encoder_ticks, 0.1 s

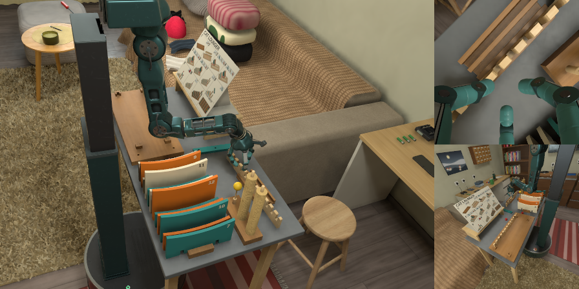R joints 19 0 103 20 -66 133, 450 -91 879, 9 -21 -97, -93 -37 -1, 36, tips 0 -27 152, 23 13 152, -22 13 152. Torso joints 777. Base. Camera -171 -1108 2014, 32 68 -66, 93 -34 11
2266,2052,3224,2276,1297,3562,36,0,-27,152,23,13,152,-22,13,152,777,0,0,2048

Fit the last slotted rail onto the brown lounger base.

2294,2097,3136,2227,1363,3624,35,0,-27,152,22,13,152,-22,13,152,777,0,0,2048
